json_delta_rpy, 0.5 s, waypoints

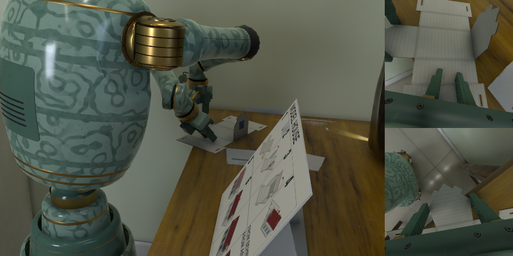R 504 24 12, 1 1 -100, 100 9 1, 80. L 430 -101 17, 66 -7 -74, -12 -99 0, 26. Base. Camera -559 -959 566, 68 64 -37, 69 -72 3

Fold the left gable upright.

{"right": {"position": {"x": 0.3, "y": -2.0, "z": 13.6}, "rotation": {"roll": 0.1, "pitch": 0.2, "yaw": 0.1}, "grip": 0.69}, "left": {"position": {"x": 0.5, "y": 0.0, "z": -2.5}, "rotation": {"roll": 0.1, "pitch": 0.3, "yaw": 0.0}, "grip": 0.24}}
